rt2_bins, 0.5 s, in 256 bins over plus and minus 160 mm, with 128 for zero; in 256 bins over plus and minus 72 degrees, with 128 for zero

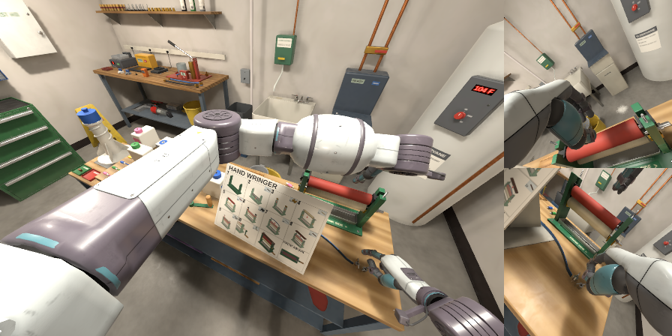R 368 -386 58, 9 -1 -100, 100 1 9, 0, tips 45 96 117, 40 137 150, 7 50 81. L 636 -301 277, 14 9 -99, -98 13 -13, 25, tips 21 -35 153, 34 -81 155, 9 -81 155. Base. Camera 142 13 727, 71 12 -69, 16 -99 0

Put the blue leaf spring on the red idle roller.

0 113 149 119 130 132 133 255 128 128 128 128 128 128 128 128 128 128 128 128 128 128 128 200 128 128 128 128 128 128 128 128 128 128 128 128
